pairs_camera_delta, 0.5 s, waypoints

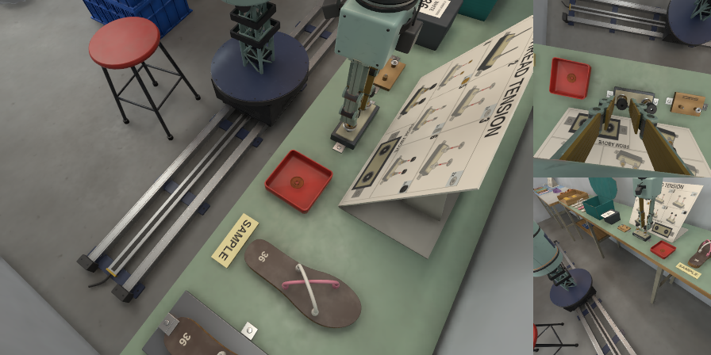R 181 -146 645, 7 46 89, 54 -77 35, 37. Camera 1381, -7 -46 -89

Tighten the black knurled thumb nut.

position x=+0 y=+0 z=+0 rotation rx=-3.4 ry=-21.8 rz=-42.1
